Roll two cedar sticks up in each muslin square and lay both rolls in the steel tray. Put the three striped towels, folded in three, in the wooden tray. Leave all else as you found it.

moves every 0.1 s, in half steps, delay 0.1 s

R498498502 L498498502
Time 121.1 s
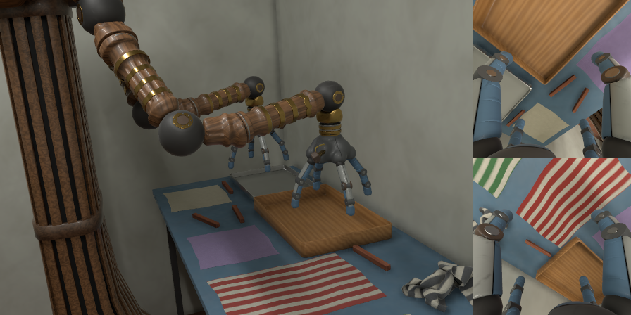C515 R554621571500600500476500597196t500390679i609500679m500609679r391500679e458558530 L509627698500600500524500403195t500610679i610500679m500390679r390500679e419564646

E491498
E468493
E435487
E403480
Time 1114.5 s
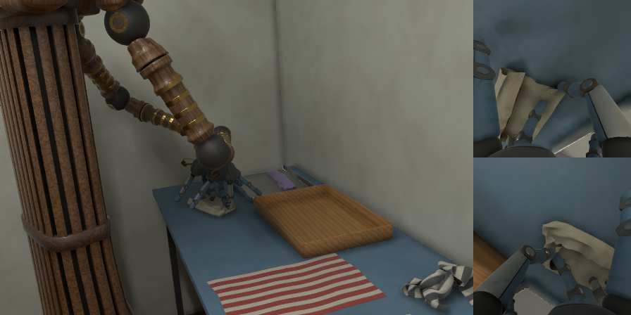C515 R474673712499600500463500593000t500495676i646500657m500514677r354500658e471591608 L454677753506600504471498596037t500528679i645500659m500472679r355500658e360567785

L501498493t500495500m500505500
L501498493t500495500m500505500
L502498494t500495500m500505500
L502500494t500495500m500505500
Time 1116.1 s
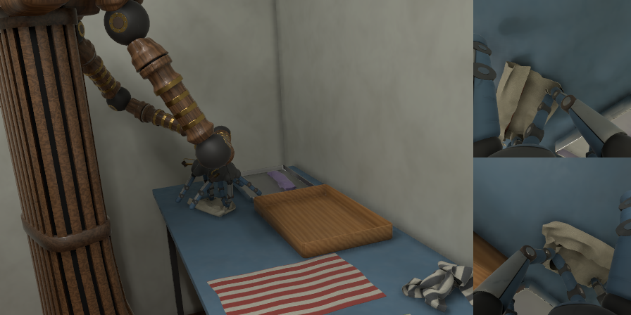C515 R474673712499600500463500593000t500495676i646500657m500514677r354500658e471591608 L455677750506600504471498596000t500509683i644500660m500491682r357500660e362568783

Lt500471483i492500506m501536476r508500506
Li494500505r508500506
L498502499i496500503r508500506
Li498500501r508500505
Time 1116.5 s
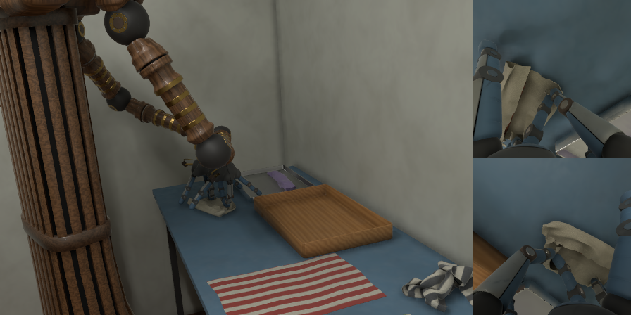C515 R474673712499600500463500593000t500495676i646500657m500514677r354500658e471591608 L456677750506600504470498596000t500508683i632500669m499493681r367500668e362568783

Lr507500505
Li498500501r506500503
Li495500503r504500502
Li494500503r502500501
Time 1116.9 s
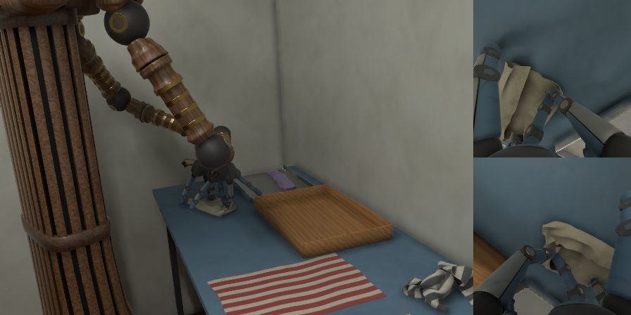C515 R474673712499600500463500593000t500495676i646500657m500514677r354500658e471591608 L456677750506600504471498596000t500508683i629500671m499493681r375500673e362568783

Li495500503r504500502
Li496500502
Li496500502
Lr503500501
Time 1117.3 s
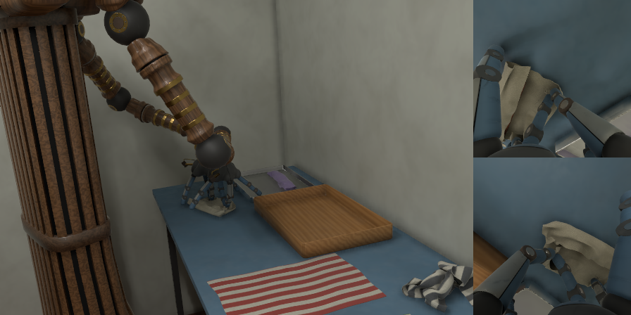C515 R474673712499600500463500593000t500495676i646500657m500514677r354500658e471591608 L456677750506600504471498596000t500508683i621500675m499493681r379500675e362568783

Li497500501r503500501
Li497500501r504500501
Li497500501r504500501
Li497500501
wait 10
R500496497 L498498499
R501492496500498500500 L498492499
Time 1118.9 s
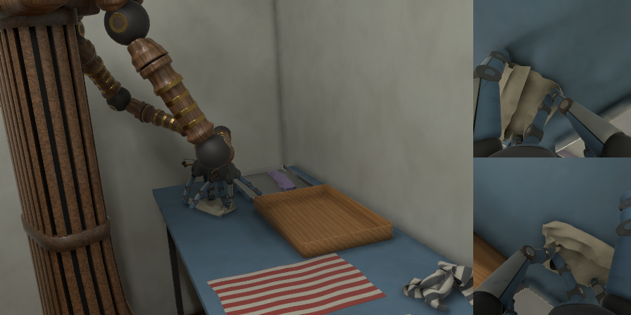C515 R474673711499600500463500593000t500495676i646500657m500514677r354500658e471591608 L455676750506600504471498596000t500507682i616500677m499493681r385500677e362567784

R499488494500496500500 L497486497t500471483
R499484492500494500500 L495480496
R499484489500494500500 L493478497499498502500
R499486489500494500500 L491478495499496502500
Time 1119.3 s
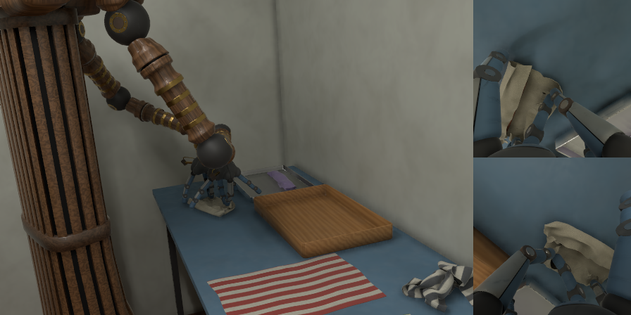C515 R474670710499600500459500591000t500495676i646500657m500514677r354500658e473591606 L455673750505600504470498595000t500507683i616500677m497494681r385500677e361566785

R499486489500492500500 L491478495499494502500
R500486490498492499500 L490480497497492503500
R499490492500494500500 L493484497497492503500
R498492493500496500500 L495490496
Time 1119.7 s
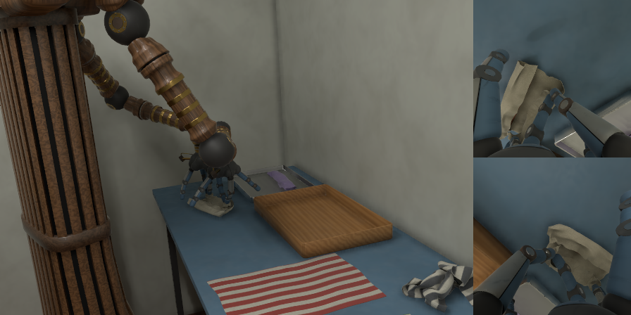C515 R474668708500600500454500589000t500495676i646500657m500514677r354500658e475589604 L453669749504600502465499594000t500507683i616500677m497494681r385500677e359566786

L495494496499498502500
hold
hold
hold
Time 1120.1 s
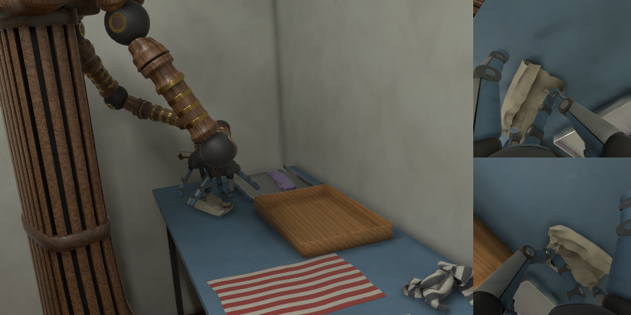C515 R474667708500600500453500588000t500495676i646500657m499514677r354500658e475589604 L452668749503600502464499593000t500507683i616500677m497494681r385500677e359566786

R497498495500498500500 L495498496t500472484m503531478
R493498492 L491496495500498500500t500473484m503530479
R492496488500498500500 L486494492501496498500t500474485m503529480
R488496486500496500500 L483492489501496498500
R490496484500494500500 L480492489501496498500t500474486m503528481
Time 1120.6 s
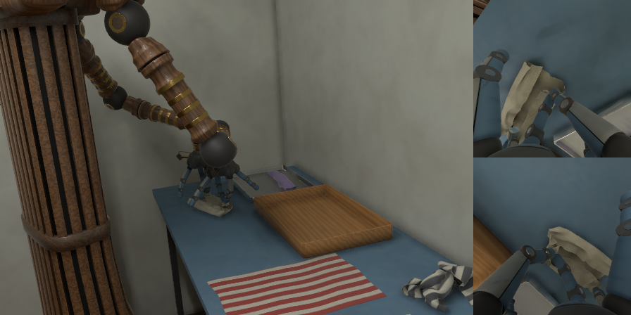C515 R473667706500600500452500588000t500495676i646500657m499514677r354500658e475589602 L450667747504600502462499592000t500508683i616500677m497494681r385500677e356566786

R490496484 L482494488501496498500
R488496486500496500500 L482494488501496498500m503527482
R490496484500494500500 L482494488501496498500t500475486
R490498484499494502500 L480494489501496498500
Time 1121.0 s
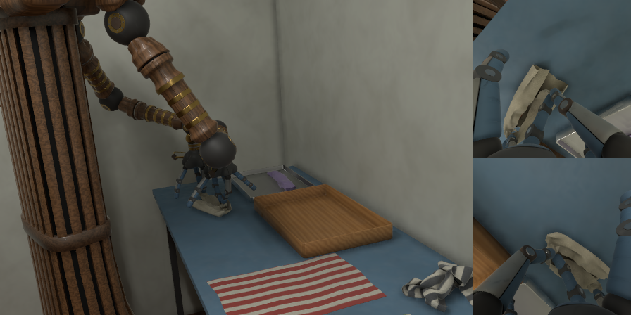C515 R471666703500600500449500586000t500495676i646500657m499514677r354500658e476588599 L446666745505600503459499591000t500507682i616500677m497494681r385500677e352567786

R488498486499496502500 L479496488500494500500
R486498486500496500500 L482496488501494498500
R486498486500496500500 L483498486
R488500486500496500500 L480498487501496498500
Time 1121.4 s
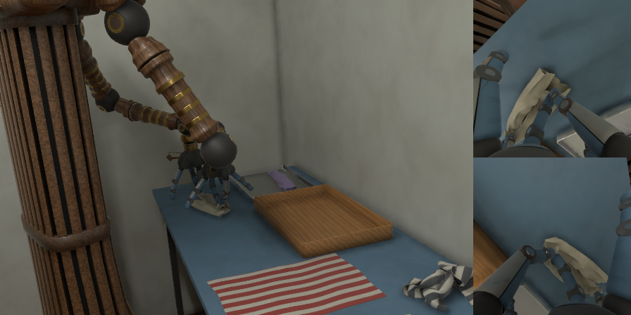C515 R468666700500600500445500584000t500495676i646500657m499514677r354500658e476588596 L442665743506600504455499590000t500508683i616500677m497494681r385500677e348568785

R488500486500496500500 L482498488503496497500
R486500486500496500500 L482500488503496497500
R484502487501496498500 L480502487501496498500
R484502487501496498500e495502491 L480502487501496498500
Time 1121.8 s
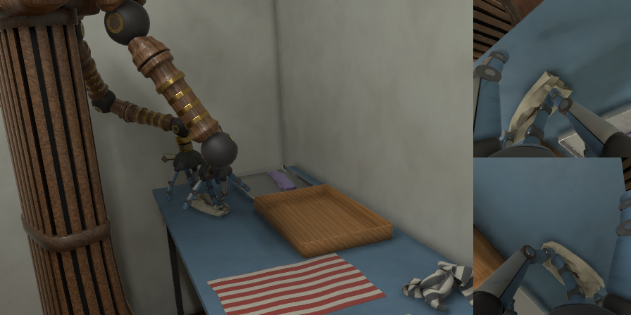C515 R465666697500600500443500582000t500495676i646500657m499514677r354500658e477587593 L438665740508599506453499588000t500507682i616500677m497494681r385500677e343569784

R484502487500496500500 L482502488503496497500
R486504486500496500500 L482502488501496496500
R487504487500496500500 L481502485501496496500t500497498i509500496m503500498r490500496
R486504489500496500500 L482504488503496497500t500499497i518500490r481500490
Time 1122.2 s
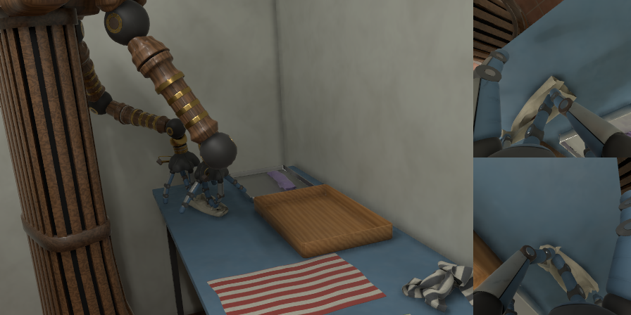C515 R462667695501600501440500580000t500495676i646500657m499514677r354500658e476587591 L434666738511599507450499586000t500507682i616500677m497494681r385500677e339570783

R484504487500496500500 L482506488501496498500i521500487r478500487
R487506487501496498500 L483504486501496498500t500498497i517500488r483500488
R486506489501496498500 L483504486503498497500i512500491r488500491
R484506487500496500500 L483506486503498497500t500496498m502503499
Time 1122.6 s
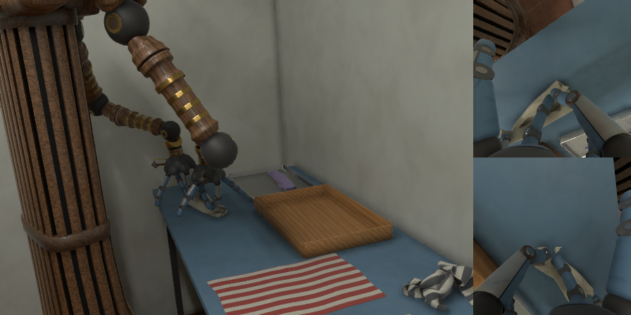C515 R459669692502600502437500578000t500495676i646500657m499514677r354500658e477586589 L430667735513599509447499585000t500509681i641500662m498493680r359500662e336571782

R484508487500496500500 L482508488503498497500m502504498
R486508489500496500500 L483508489501496496500m502503498
R483508489500496500500 L482508488
R483508489501496498500 L483508486503498497500t500497498
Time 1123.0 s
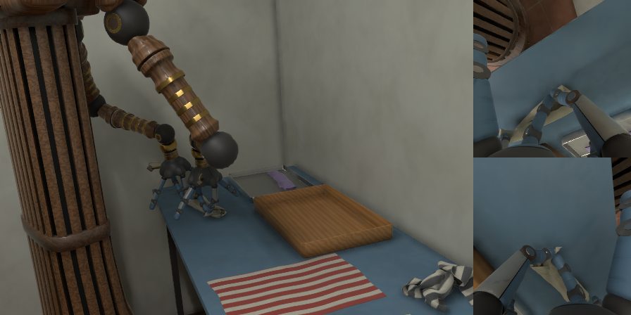C515 R456670690502600501435500576000t500495676i646500657m499514677r354500658e477586588 L427669733515598510445500584000t500509681i643500660m498493679r356500659e332572781

R486508489 L484508487503498497500t500497497
R490506490500498500500 L486506492501498498500t500496497
R493504492500498500500 L489504494501498498500t500495497i498500501m502504497r502500502
R495502496 L495502496i495500504m502505497r505500504
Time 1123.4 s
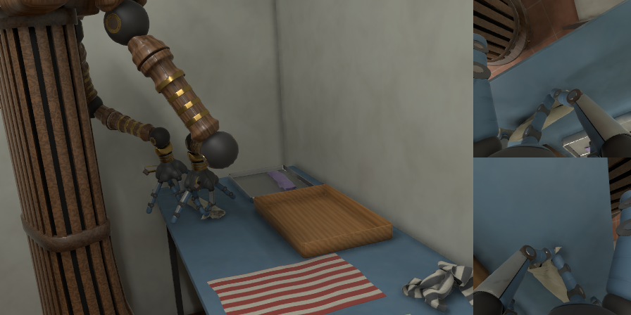C515 R453672688502600502434500575000t500495676i646500657m499514677r354500658e478585587 L424671731517598512444500583000t500509680i643500660m498493679r356500659e330573780

Li494500505r507500505
R498498499 Lr506500505
Li494500504r506500504
Li494500504r505500504
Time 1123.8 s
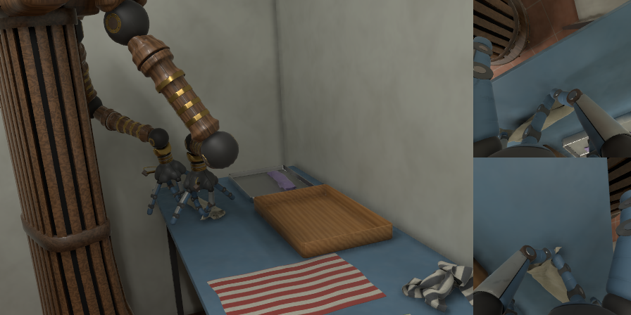C515 R453672688502600502433500575000t500495676i646500657m499514677r354500658e477585587 L424671731517598512444500583000t500509680i637500664m498493679r363500665e330573780

Lt500496497
Lm502504497r502500501
L498494499t500498498i500500501m502502498r501500500
L500486500497500503500t500505499i505500496m502494500r495500496
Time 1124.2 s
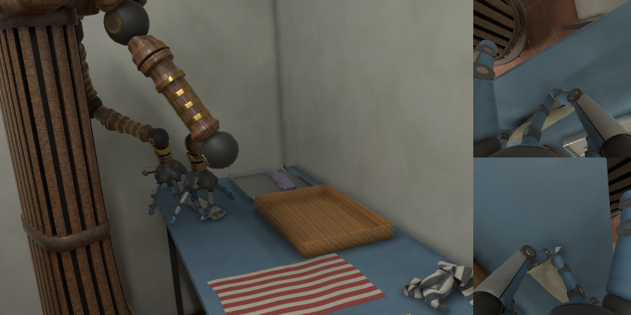C515 R453672688502600502433500575000t500495676i646500657m499514677r354500658e477585587 L424671731517598512444500583000t500509679i632500668m498493678r368500668e330573780

L505478504495500506500t500514500i511500492m502484501r488500491
L511470506494500508500t500515501i512500490m501480502r488500491
L517470508495500509500t500512500m500486501r491500493
L526476513495498509500
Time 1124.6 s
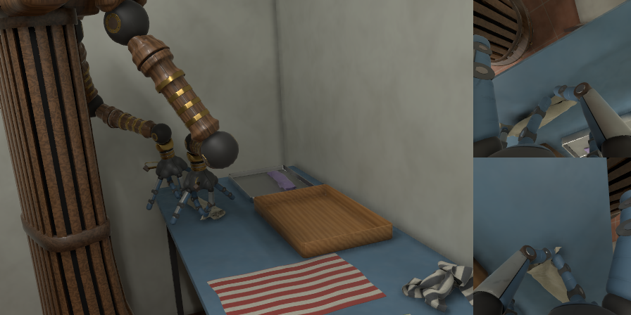C515 R453672688502600502433500575000t500495676i646500657m499514677r354500658e477585587 L425666732512599508444500583026t500523679i644500660m500478679r357500660e333571782

L530484517494498508500t500502500i503500497e524504499
L530486517495498506500i503500497
L530486517496496505500t500499500i503500497
L533486516496498505500m500501500
